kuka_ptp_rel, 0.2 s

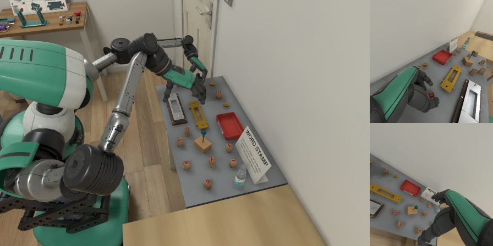R joints 143 24 -80 89 -96 97 -116, 568 -20 276, 0 0 -100, 100 0 0, 96, tips 15 -12 123, 21 106 124, 4 106 125, -13 107 122, -28 104 102. L joints -60 129 73 45 155 -80 -26, 656 326 67, -36 -60 -71, -88 48 4, 20, tips 15 -22 124, 15 -72 126, 6 -43 74, -10 -40 66, -22 -39 60. Torso joints 81. Camera 520 -605 765, 6 69 -72, 99 -10 -1

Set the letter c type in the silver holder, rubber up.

R: PTP_REL {A1 0.05, A2 -0.13, A3 -0.01, A4 -0.05, A5 0.00, A6 0.05, A7 0.06}
L: PTP_REL {A1 0.48, A2 3.88, A3 -0.27, A4 -4.69, A5 -2.32, A6 -4.18, A7 -6.01}
L: GRIP(19.1)
